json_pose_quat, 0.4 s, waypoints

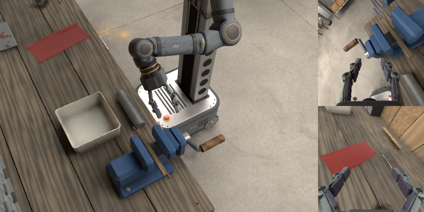R 566 -287 1018, 59 55 -59, 79 -52 32, 106. L 415 527 1061, -8 62 -78, 83 -39 -40, 55. Camera 785 1091 2050, -29 -49 -82, -87 50 1
{"right": {"position": [0.566, -0.287, 1.018], "rotation": [0.079, -0.747, -0.484, -0.448], "gripper": 0.106}, "left": {"position": [0.415, 0.527, 1.061], "rotation": [0.311, -0.824, -0.457, -0.121], "gripper": 0.055}}

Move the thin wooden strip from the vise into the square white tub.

{"right": {"position": [0.567, -0.287, 1.018], "rotation": [0.079, -0.747, -0.484, -0.449]}, "left": {"position": [0.472, 0.501, 1.055], "rotation": [0.244, -0.755, -0.587, -0.160], "gripper": 0.048}}
